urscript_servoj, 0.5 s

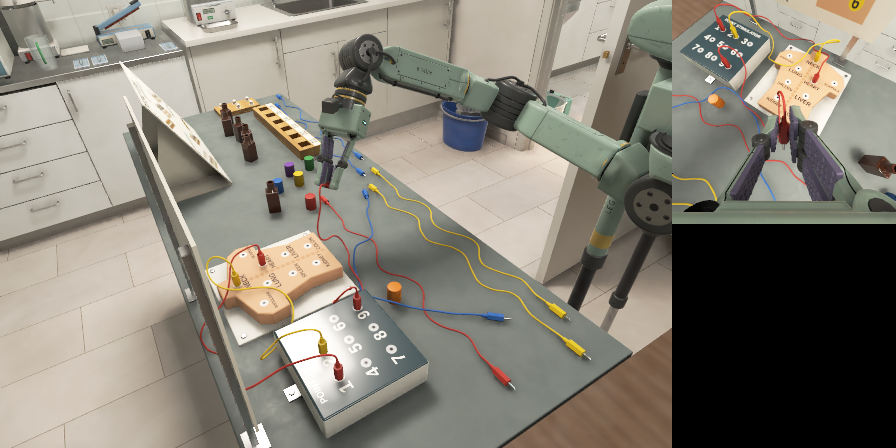R joints 88 99 -68 74 -62 84 -40, 713 -375 167, 53 33 -78, 53 -85 1, 13. Torso joints 568. Base. Camera 1032 283 611, -35 -71 -60, -87 49 -7
servoj([1.5424, 1.7249, -1.1843, 1.2946, -1.0768, 1.4732, -0.7008])
rq_move(227)
set_torso([0.568])
set_base([0.000, 0.000, 0.0000])

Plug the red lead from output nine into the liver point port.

servoj([1.5384, 1.6231, -1.2018, 1.4165, -1.1792, 1.0517, -0.4741])
rq_move(231)
set_torso([0.566])
set_base([0.000, 0.000, -0.0001])
